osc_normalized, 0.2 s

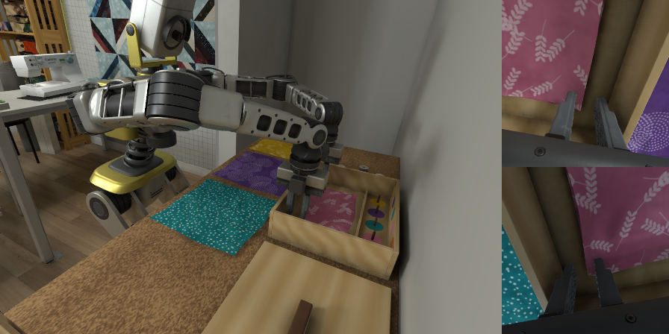R 509 -74 846, 0 0 -100, 100 -6 0, 24. L 520 124 846, 0 1 -100, -100 5 0, 24. Base. Camera 610 -636 1241, -34 83 -44, 91 40 5

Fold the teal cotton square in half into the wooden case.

[0.001, 0.001, 0.141, 0.000, 0.000, 0.000, 0.57, -0.001, -0.002, 0.138, 0.000, 0.000, 0.000, 0.57, 0.000, 0.000, 0.000]
